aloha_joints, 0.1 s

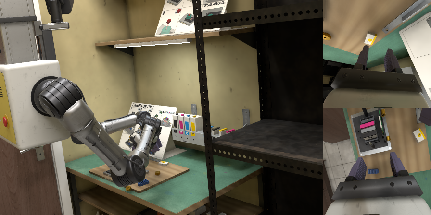R joints 30 0 -37 86 47 -85 133, 501 81 152, -1 61 -79, 100 1 0, 62. L joints 42 13 -25 59 36 -79 140, 670 200 99, 24 -23 -94, 79 60 6, 41. Torso joints 495. Base. Camera -376 -1344 678, 57 80 -20, 80 -59 -10
[0.738, 0.227, -0.443, 1.035, 0.620, -1.371, 2.452, 0.44, 0.532, 0.003, -0.639, 1.509, 0.825, -1.492, 2.317, 0.66, 0.495, 0.000, 0.000, 0.000]

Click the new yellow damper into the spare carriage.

[0.842, 0.139, -0.523, 0.787, 0.616, -1.375, 2.288, 0.44, 0.521, 0.055, -0.597, 1.542, 0.861, -1.516, 2.300, 0.66, 0.494, 0.000, 0.000, 0.000]
